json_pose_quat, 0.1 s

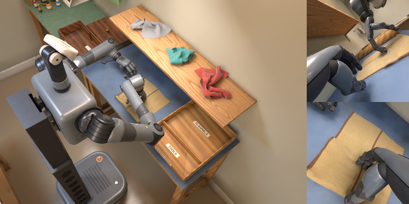R 442 57 883, -49 7 -87, 87 3 -49, 81, tips 16 -2 124, 28 95 125, 6 96 125, -17 95 121. L 552 239 885, 14 -61 -78, -18 76 -63, 26, tips 17 -26 123, 25 -68 125, 6 -68 124, -14 -68 121. Base. Camera -111 -728 2259, 39 42 -82, 78 -62 5
{"right": {"position": [0.442, 0.057, 0.883], "rotation": [0.208, -0.679, -0.687, 0.154], "gripper": 0.081, "thumb": [0.016, -0.002, 0.124], "index": [0.028, 0.095, 0.125], "middle": [0.006, 0.096, 0.125], "ring": [-0.017, 0.095, 0.121]}, "left": {"position": [0.552, 0.239, 0.885], "rotation": [0.038, -0.108, 0.937, -0.330], "gripper": 0.026, "thumb": [0.017, -0.026, 0.123], "index": [0.025, -0.068, 0.125], "middle": [0.006, -0.068, 0.124], "ring": [-0.014, -0.068, 0.121]}, "base": [0.000, 0.000, 0.000]}

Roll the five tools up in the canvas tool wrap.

{"right": {"position": [0.439, 0.057, 0.883], "rotation": [0.209, -0.679, -0.687, 0.155], "gripper": 0.080, "thumb": [0.017, -0.002, 0.124], "index": [0.028, 0.094, 0.125], "middle": [0.006, 0.094, 0.124]}, "left": {"index": [0.026, -0.068, 0.124]}}
